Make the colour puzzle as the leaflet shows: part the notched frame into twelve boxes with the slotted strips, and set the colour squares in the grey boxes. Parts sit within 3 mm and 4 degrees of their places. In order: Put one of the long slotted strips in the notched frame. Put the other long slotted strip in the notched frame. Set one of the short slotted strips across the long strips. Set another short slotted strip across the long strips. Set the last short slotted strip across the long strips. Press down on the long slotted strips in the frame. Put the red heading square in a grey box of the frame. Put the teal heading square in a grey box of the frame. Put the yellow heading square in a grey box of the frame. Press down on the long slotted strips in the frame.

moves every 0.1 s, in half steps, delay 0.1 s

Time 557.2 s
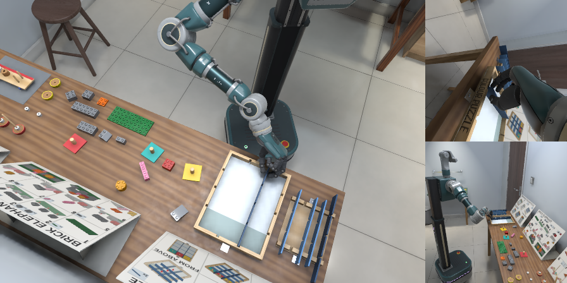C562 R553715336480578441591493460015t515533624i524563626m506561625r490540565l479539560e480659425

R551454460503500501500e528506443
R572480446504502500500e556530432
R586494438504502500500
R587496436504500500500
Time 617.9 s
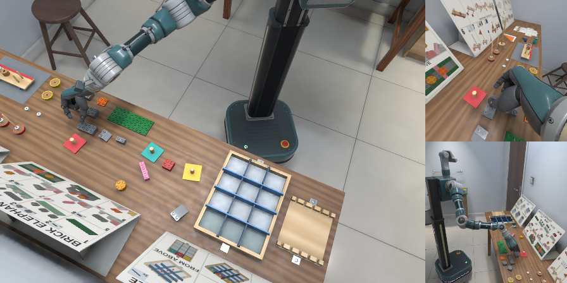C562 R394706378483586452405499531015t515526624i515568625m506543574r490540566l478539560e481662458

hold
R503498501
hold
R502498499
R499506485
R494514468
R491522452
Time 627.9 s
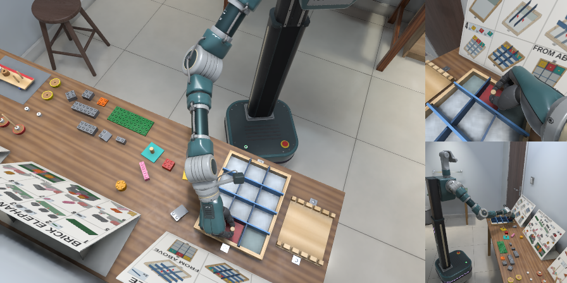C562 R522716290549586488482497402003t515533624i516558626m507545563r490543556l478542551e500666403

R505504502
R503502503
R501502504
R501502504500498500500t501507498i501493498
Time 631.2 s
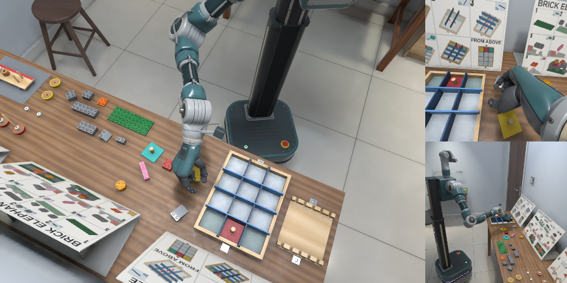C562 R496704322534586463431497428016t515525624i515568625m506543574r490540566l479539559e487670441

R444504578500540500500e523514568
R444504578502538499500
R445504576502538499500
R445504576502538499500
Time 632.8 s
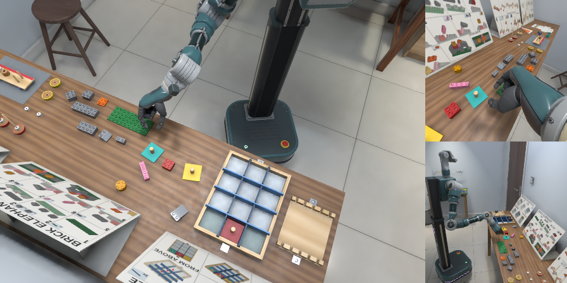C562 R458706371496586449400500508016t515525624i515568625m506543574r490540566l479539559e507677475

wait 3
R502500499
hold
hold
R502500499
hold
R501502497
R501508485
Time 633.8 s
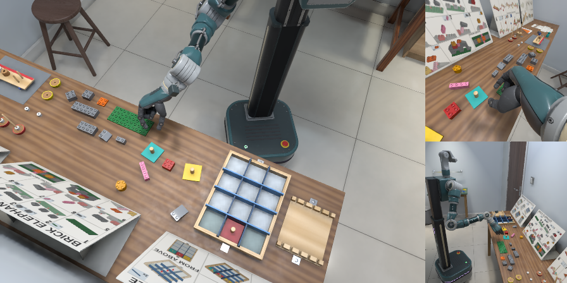C562 R458706371495586449400499508016t515525624i515568625m506543574r490540566l479539559e507677474

R501518468
R502526452e492512456
R500532449t500503500i500498500e491512454
R501534457t500505499i500497499m500500499r500500499
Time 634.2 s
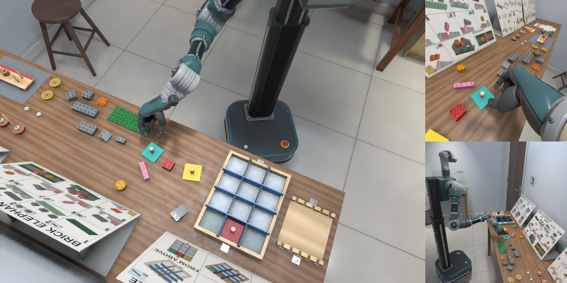C562 R458710364495586449400499508016t515525624i515568625m506543574r490540566l479539559e506679469

R501534468t500502500i500499500m501500500r500499500
R502528478t500503500i500498500m500500499r500500499
R501524487t501506499i501494499m500500498r500500498l500500498
R502514493t500499500i500499500m499500500r500501500l501500500
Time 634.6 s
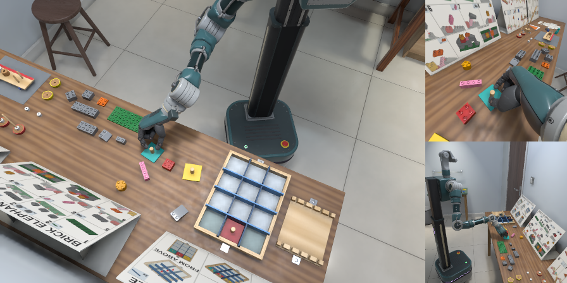C562 R457717357495586450400499508011t515529624i515566625m506543574r490540566l479539559e507681461

R501508497m500500501r500500501
R502502499i499503501l500500501
hold
hold
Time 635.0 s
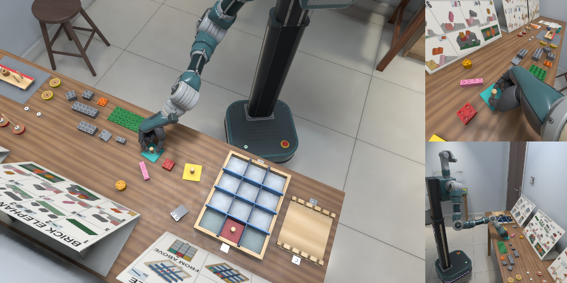C562 R457718356495586449400499508012t515528624i515566626m506543574r490540566l478539559e507682460

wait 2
Rt500503500i500497500
Rt500505500i500495500
R501500502i500495500
Rt500504500i501494500
Rt500504500i501494500
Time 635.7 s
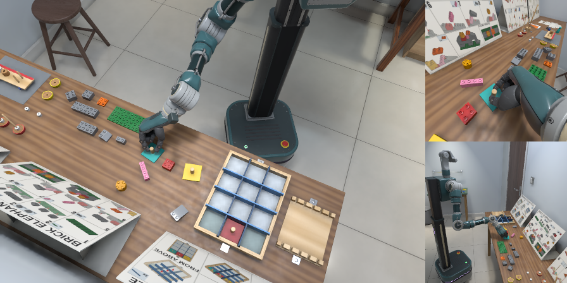C562 R457719356495586449400499508005t515532624i515561626m506543574r490540566l478539559e507682460

Ri501494500
R503498501t500502500i500497499
Rt500506498i501493497m500500498r500500498l501500499
R503496501t501509497i501491496m500500497r500500497l501500497
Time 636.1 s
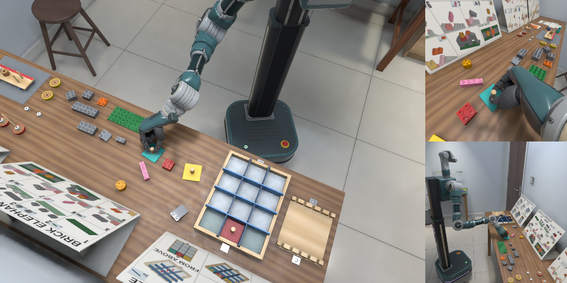C562 R457718356495586449400499508003t515532625i516558626m506543574r490540566l478539559e507682460

R503482501m500500497
R501466502t501510497i502491497m500500497r500500497l501500497
R500450500m500500497r500500497l501500498e481490501
R500446500t501509498m500500497l501500498e477488500
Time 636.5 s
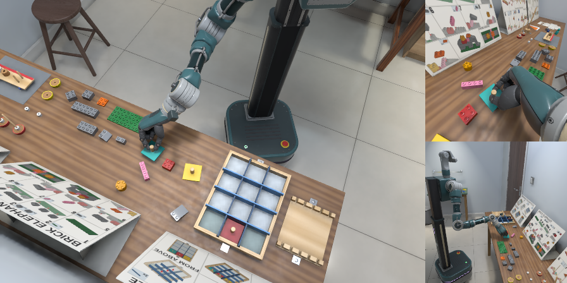C562 R457715356495586449400499508002t515533624i516557625m506544571r490540563l479539556e507682460

R500450500m500500497r500500497l500500498
R503464501
R502478499m500500497r500501497l500500498
hold
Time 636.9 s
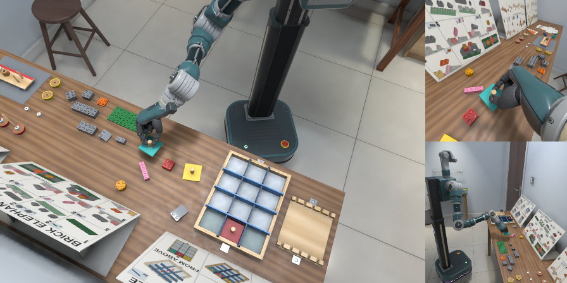C562 R457705357495586449400499508002t515533624i517557625m507544567r490540559l479539554e503680460

Rm500500497r500501498l500501498
hold
R504498499
R517498483500498500500m500501498r499501499l500501499
R534498464
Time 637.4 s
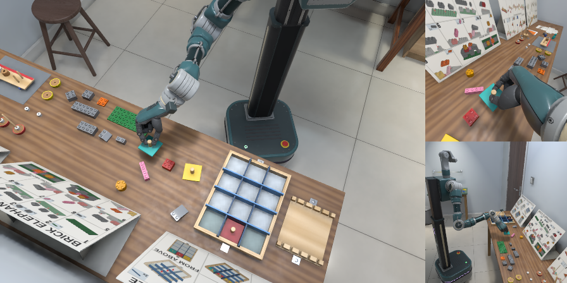C562 R458705356495586450400499508002t515533624i517557625m507544564r490541557l479540552e503680460

R552496444500496500500
R563496429502496499500t502510497r500502499l500501500e510512434
R572494418501494497500e512510423
R574494413e518510416
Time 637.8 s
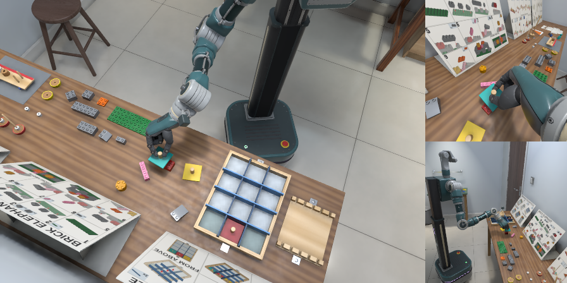C562 R468704344497587450400500505003t515534624i517558625m507545562r490543556l478542551e505682450

R577494414499494498500
R579494413501494497500
R579494415501494497500
R577494416
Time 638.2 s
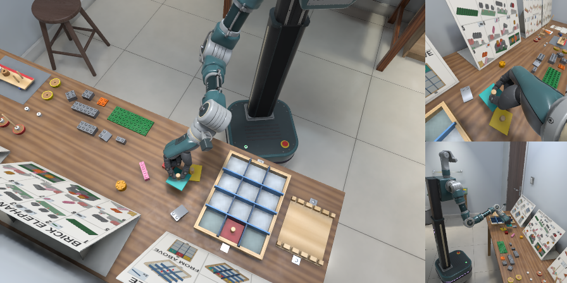C562 R482704328500587450400501502003t516534624i517558625m507545562r490543556l478542551e510684433

R577494416499494498500e536492418
R575494415499494498500e536486418
R569494421499494498500e538482424
R564496431e539482432
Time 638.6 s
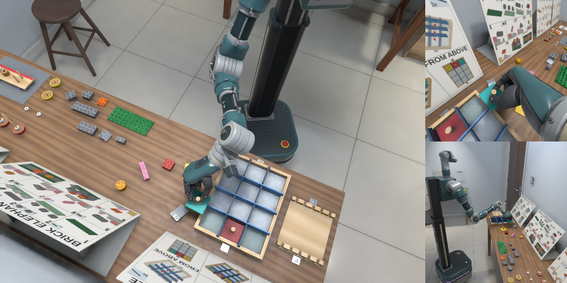C562 R499703307503587451400503498003t516534624i517558625m507545562r490543556l478542551e518683415

R546504451499496498500
R530514472
R514516491
R506512500500500500500
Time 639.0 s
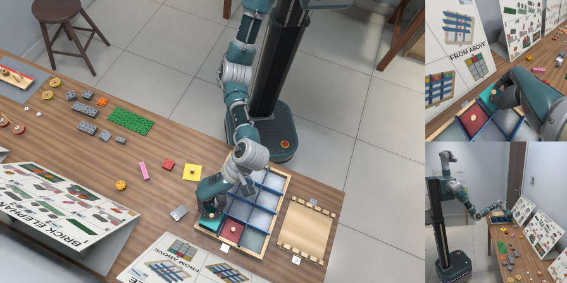C562 R507705298505587451400504496003t516534624i517558625m507545562r490543556l478542551e525680405

R501508502
R501506502
R501504502
R501504504
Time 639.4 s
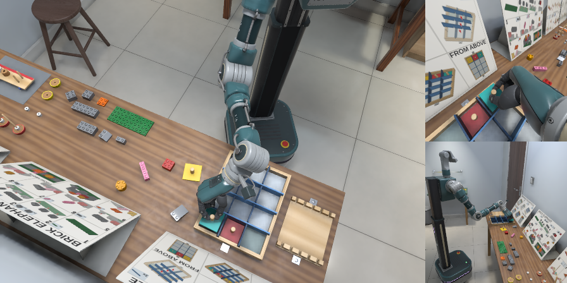C562 R507706298505587451400504496003t516534624i517558625m507545562r490543556l478542551e525681405

hold
hold
Ri500492498
hold
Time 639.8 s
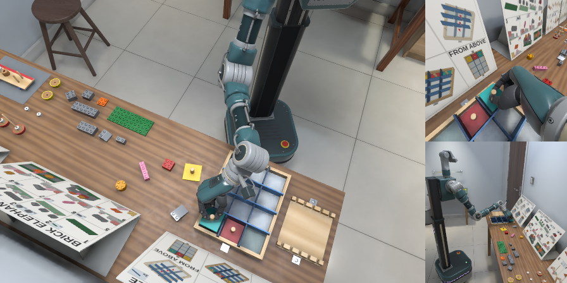C562 R507707298505587451400504496003t516534624i517558625m507545562r490543556l478542551e525681405

hold
hold
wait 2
Ri502490497
hold
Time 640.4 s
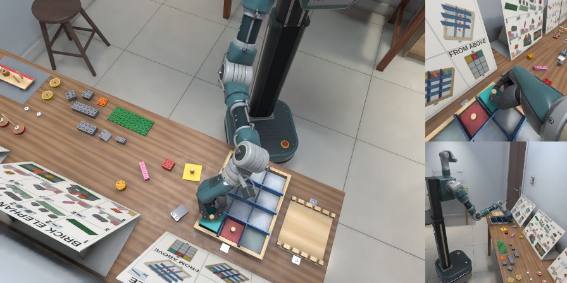C562 R507707298505587451400504496002t516534624i516559626m507545562r490543556l478542551e525681405

R501498504
hold
hold
hold
R503500503498498507500
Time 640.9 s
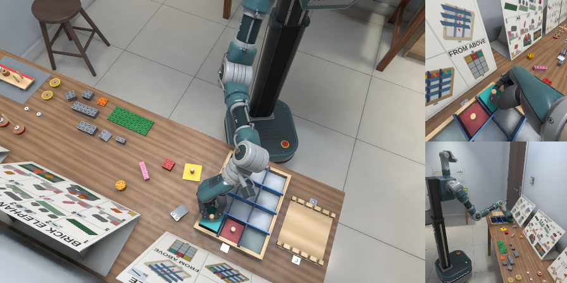C562 R507707298505587451400504496002t516534624i516558626m507545562r490543556l478542551e525681406

R505506502497496514500
R505516502497496514500
R503526503497498510500
R501534504498498505500
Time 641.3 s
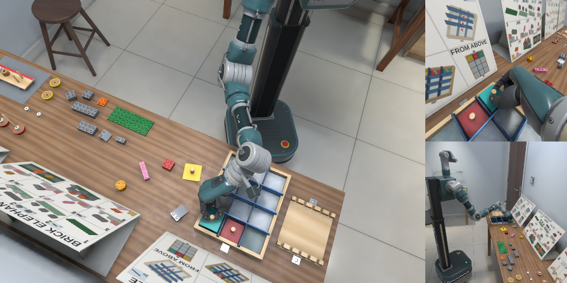C562 R507709298499587450400496494002t516534624i516558626m507545562r490543556l478542551e525681407

R501536504
R503524503
R503512503
R503502501
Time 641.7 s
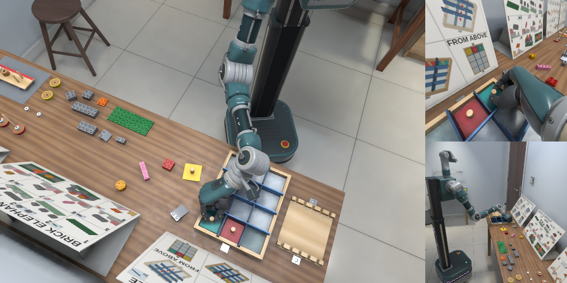C562 R507716298499586449400495494002t516534624i516558626m507545562r490543556l478542551e526682409

R501500502
hold
hold
R501502502
R502506499501502502500
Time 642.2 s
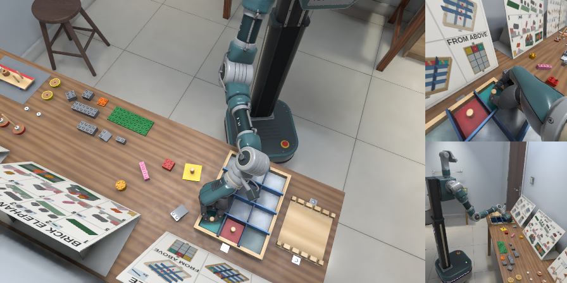C562 R507716298499586449400495494002t516534624i516558626m507545562r490543556l478542551e526682409

R502506499
R502502499
R501502502
R501504502t501506498i501492497
Rt500502499i500497499
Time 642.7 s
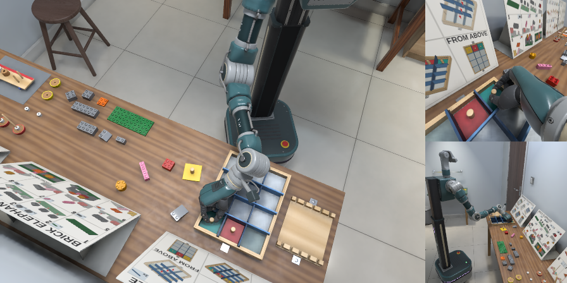C562 R507717298498586449400494494002t516534624i516558626m507545562r490543556l478542551e527682408

Rt500499500i500501500
Rt500499500i500502500
Rt500499500i500502500
Rt500498500i500503500
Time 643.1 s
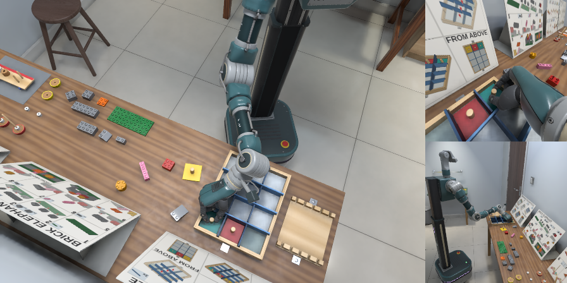C562 R507718298498586450400494494005t516533624i516560626m507545562r490543556l478542551e527682408

Rt500496500i499506500m500500502r500499501l500499501
Rt499496500i499504500m500497504r500499502l500500503
Rt499499500m500500505r500498508l500499504
Rm500498506r500498507l501497504
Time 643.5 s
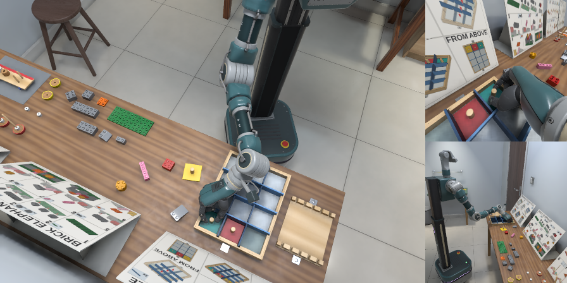C562 R507718298498586450400494494009t516530624i516564626m507545563r490543556l478541551e527682408

Rm500500507r500498511l501498505
Rr500499504l500500503
Rm500501504l500500503
hold
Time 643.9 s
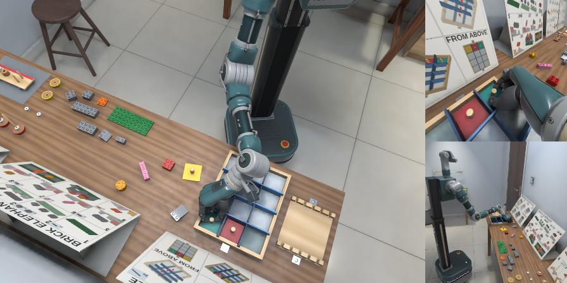C562 R507718298498586450400494494009t515530624i515565626m507543572r490540567l478539558e527682408

hold
R503474501l501500501
R500450506500498500500t500497500i500502499
R490436525499492498500t500496500i500503499e468500518
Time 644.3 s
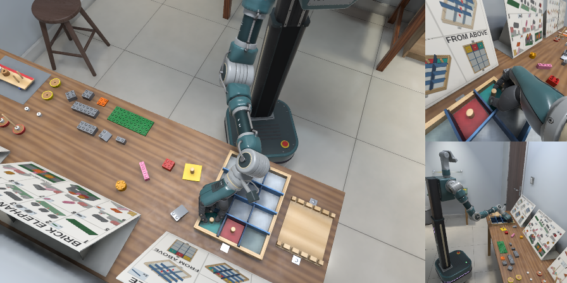C562 R507716298498586450400494494010t515530624i515565626m507543574r490540566l478539559e527682408

R476442550501486497500e447506547
R458460577501476497500e430508582
R451482597501470497500e419506609
R448496607500468496500e411494627
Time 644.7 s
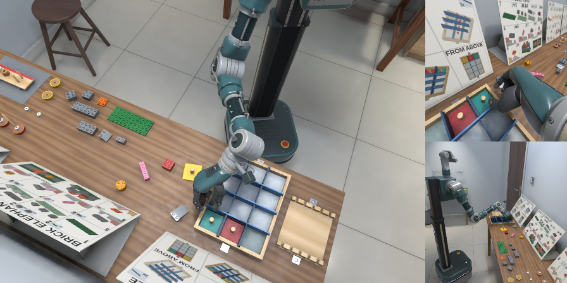C562 R503705307504587450401495485015t515526624i515568625m507543574r490540566l479539560e518683417

R448498607500466496500
R448498607500466496500
R447500605499466496500
R452500599499468496500e426434622
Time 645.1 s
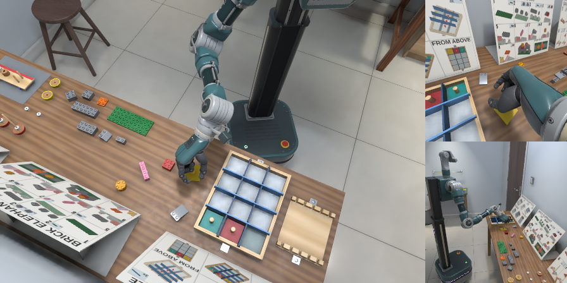C562 R493705329517587453408498462015t515526624i515568625m507543574r490540566l479539560e500680444

R456500589500472496500
R467500566501478497500
R479500542499486498500
R489500523500492500500
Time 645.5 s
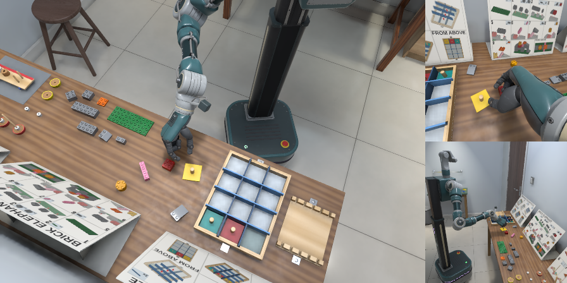C562 R484705347529586458417500444015t515526624i515568625m507543574r490540566l479539560e488667465

R496500512500496500500
R500502504
R501500502
R501500502
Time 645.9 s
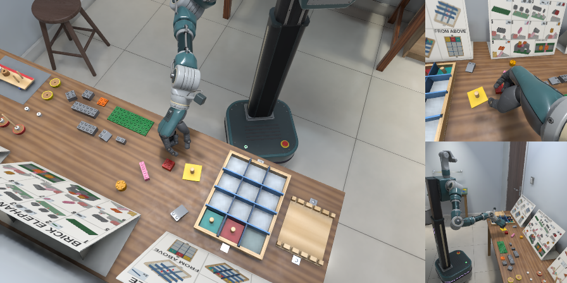C562 R483706350531586459420500441015t515526624i515568625m507543574r490540566l479539560e486664469

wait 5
R502500499
hold
hold
R503500501
hold
R504500499
R513508489
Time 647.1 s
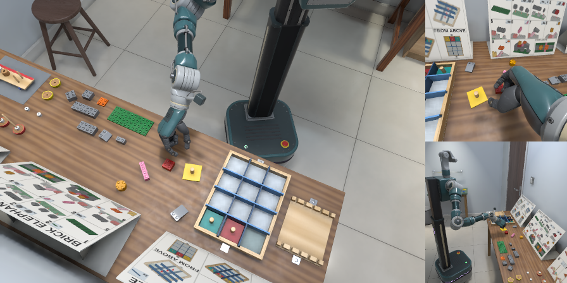C562 R483706350531586459419500441015t515526624i515568625m507543574r490540566l479539560e486664469

R523518476
R531528467501498502500
R533532462t500502500i500499500
R531534467t500503500
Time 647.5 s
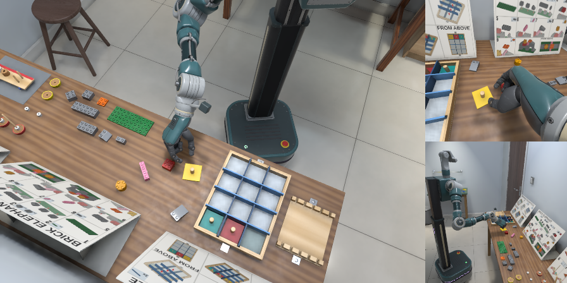C562 R487710345531586459420500440015t515526624i515568625m507543574r490540566l479539560e489668465

R524532474t500508499i500495499m500500498r500500498l500500498
R515528484t499500500i500501500m499500501r500501500l500499500e511512483
R511522489t500503499i500497499m499500500r500501499l500500499
R507514495t500497501i499501501m500500502r500500501l500500501
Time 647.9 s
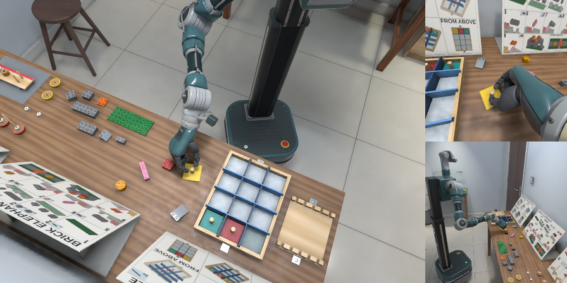C562 R491717339530586459420500440010t515530624i516566625m506543573r490540566l479539559e492673459

R506510498t501502500i500499500m500501500
Rt501506499i501496499m500500498r500500498l500500499
Rt500499500i500500501m500500501r499500500l501500500
Ri499501501m500500501r500500501
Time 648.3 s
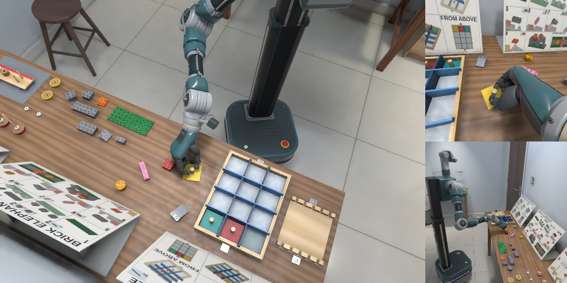C562 R492719339530586459420500440006t516533624i516563624m506544573r490540565l479539559e494674457

Rr500500501l500500501
hold
Rt500499500
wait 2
R498498501t500502500i500496500
Rt500504500i501494500
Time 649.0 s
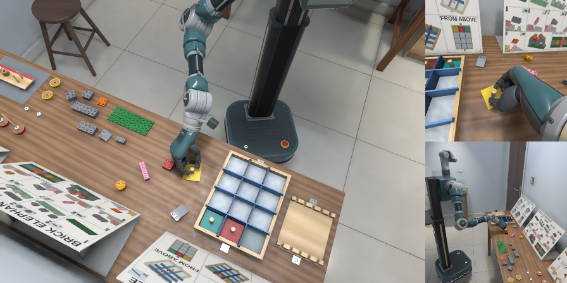C562 R492718339530586459420500440011t515528624i515566626m506544574r490540566l478539560e494674458

Rt500504500i501494500
R503500501t500504500i501494500
Rt500504500i500494500
Rt500504500
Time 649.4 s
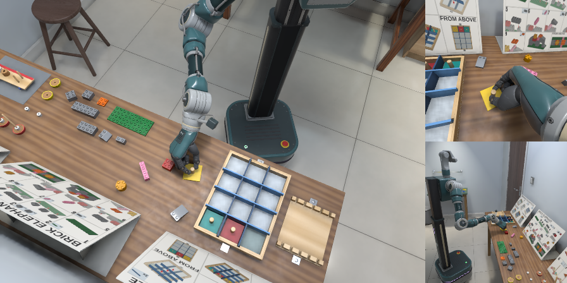C562 R491718339530586459420500440004t515532624i516559626m506544574r490540566l478539560e493674457

Rt500503499i500495498
Rt501507497i502491496m500500497r500500497l501500498
R503496501t501508497
R503482501t501510497i502491497m500500497r500500497l501501497
R501466502m500500497r500500497l501500497
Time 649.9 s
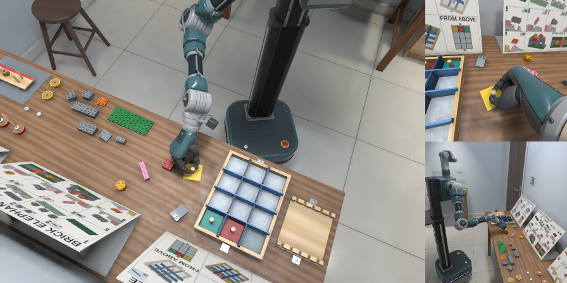C562 R491718339530586459420500440003t515533624i516557625m506544572r490540564l479539558e493674457

R501452502m500500497r500500497
R503448501t501509498m500500497r500500497l500500498
R503454501
R503466501i501490497m500500497r500501497l500500498
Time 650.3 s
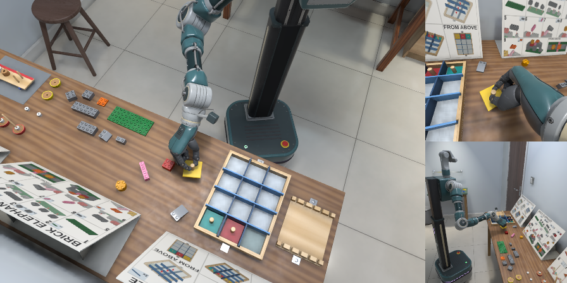C562 R491711339530586459420500440002t515533624i517557626m506544569r490540561l479539555e491672458

R503480501
Rm500500497r500501497l500501498
hold
Rm500500497r499501498l500501499
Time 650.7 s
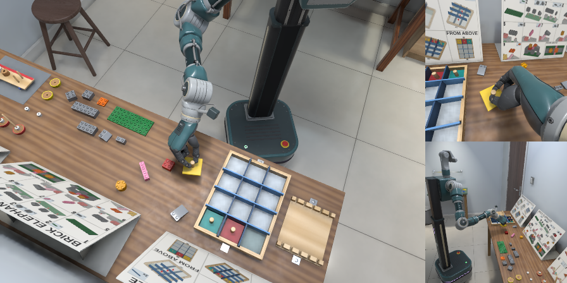C562 R492705339530586459420500440002t515533624i516557626m506544566r490541558l479540553e490671457

R504498499e493496498
R515496484500502500500i501491497m500501498r500502499l500501499e499504481
R531492467500506500500
R547490448501508497500
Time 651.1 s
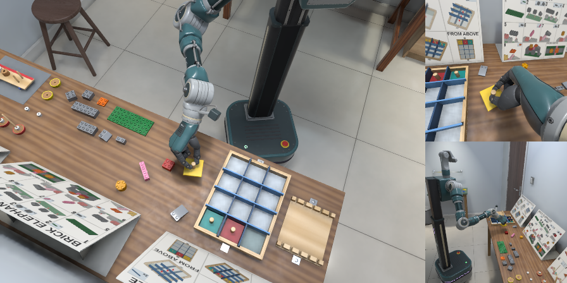C562 R493705337530586459419500441003t515533624i516557626m506545563r490542556l478541551e489671456

R559490435503510497500
R568488426503512497500
R575488421502514499500
R576490418502514499500
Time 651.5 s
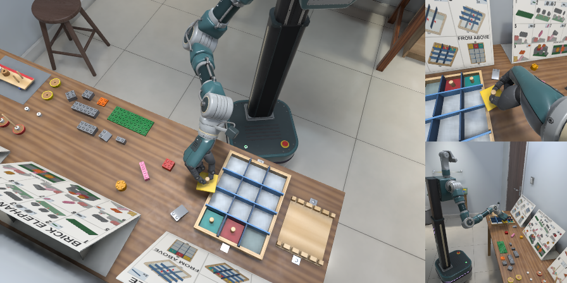C562 R505703323529586458415503447003t515533624i516557626m506545563r490543556l478541551e497678440

R574492419502514499500e567516400
R574494419500514500500e567506405
R574496419500514500500e570500408
R575498421500514500500e575494410
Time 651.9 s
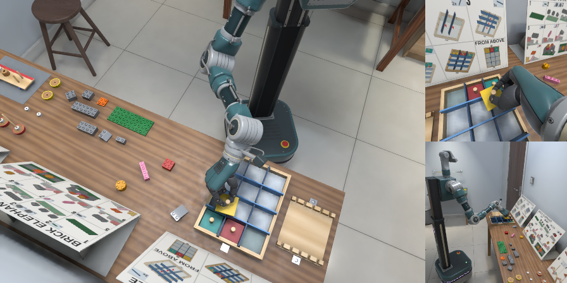C562 R518702307525586456411503455003t515533624i516557626m506545563r490543556l478541551e511682420

R573498422498514501500e577486414
R569498427498514501500e571480422
R559498435498512501500
R541508455498508501500
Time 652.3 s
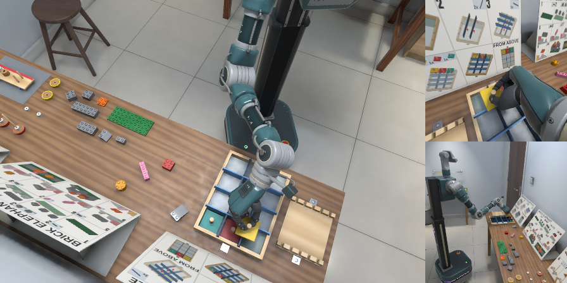C562 R532702291521586454407503464003t515533624i516557626m506545563r490543556l478541551e527679402

R525516476498504501500
R510518492
R504512499
R501510502
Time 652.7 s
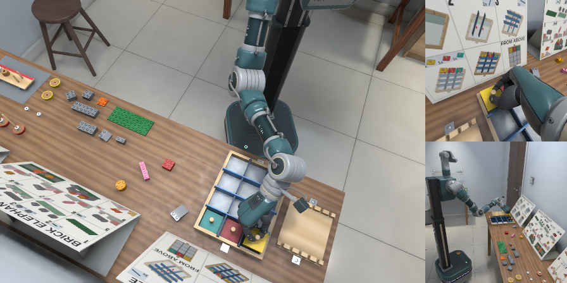C562 R538705284519586452405503468003t515533624i516557626m506545563r490543556l478541551e533677396

R501506504e490494497
R501504504e488494496
R501502502
hold
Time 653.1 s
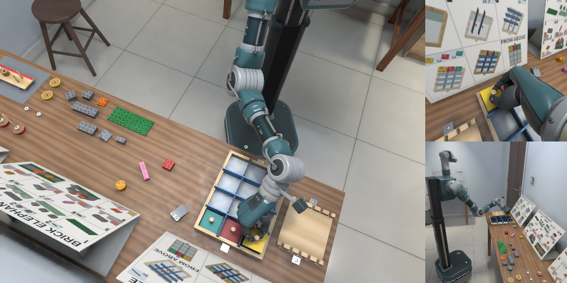C562 R538707284519586452405503468003t515533624i516557626m506545563r490543556l478541551e532676396

R503500503
hold
hold
R501498502
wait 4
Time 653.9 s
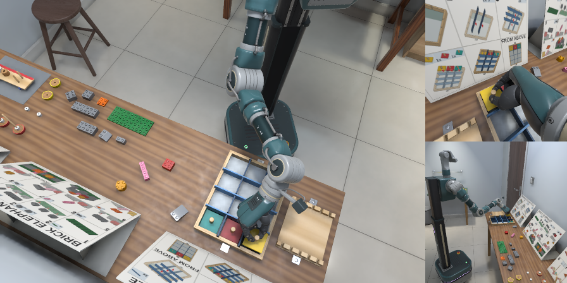C562 R538707284519586452405503468003t515533624i516557626m506545563r490543556l478541551e532676396

R501496502
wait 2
R501498504
hold
R500504504502500499500
R497512503506500498500
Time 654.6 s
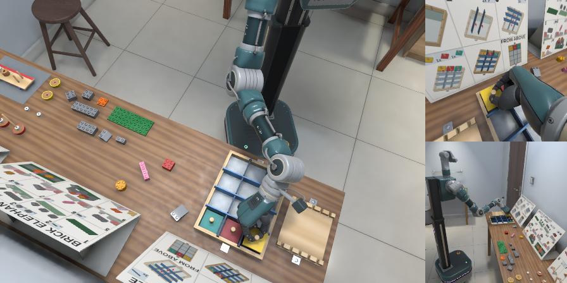C562 R538707284519586452405503468003t515533624i516557626m506545563r490543556l478541551e532676396

R497520503
R501528502
R503532503
R503530503
